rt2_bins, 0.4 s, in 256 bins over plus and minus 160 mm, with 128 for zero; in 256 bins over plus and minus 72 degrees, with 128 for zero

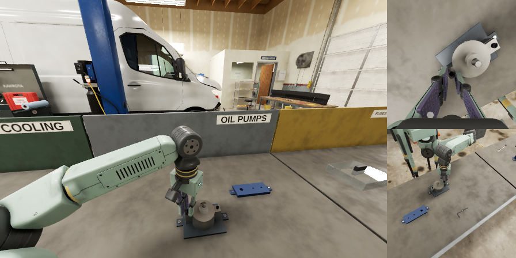R 552 -50 70, 0 0 -100, -63 -78 0, 15. Base. Camera 248 -16 465, 92 -16 -35, -17 -98 0

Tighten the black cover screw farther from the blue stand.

0 128 125 128 128 128 219 223 128 128 128
